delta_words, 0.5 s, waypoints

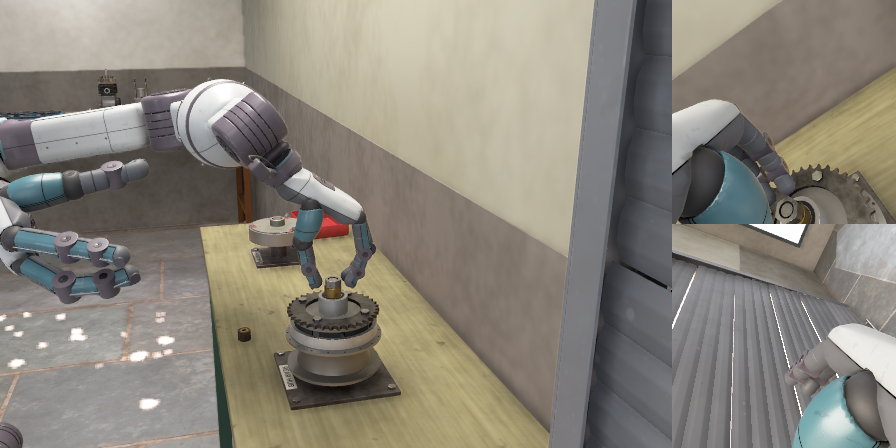R -211 182 630, 99 -11 6, 10 41 -91, 119, tips 21 -14 152, 30 130 154, 6 130 155. L -7 371 939, -1 100 -1, -98 -1 -22, 32, tips 21 -32 153, 30 -84 154, 6 -84 154. Base. Camera 541, 0 30 96, 100 1 0

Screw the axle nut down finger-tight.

R right 0 tipaway 0t500500500i500500500m500500500 L left 3 down 1 near 2 tipaway 1 ccw 11 open 1t500500500i500500500m500501499 B500500500
